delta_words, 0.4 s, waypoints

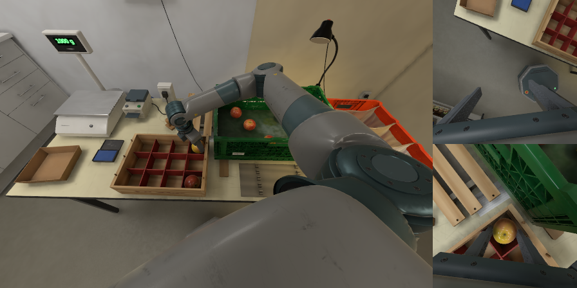R -95 605 418, 16 98 15, 68 0 -73, 65. L -540 330 -28, 0 100 0, 88 0 48, 128. Base. Head -29 55. Camera 679, 0 82 58, 100 0 0

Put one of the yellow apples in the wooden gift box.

R down 25 open 15 L right 0 B500500500 E500499
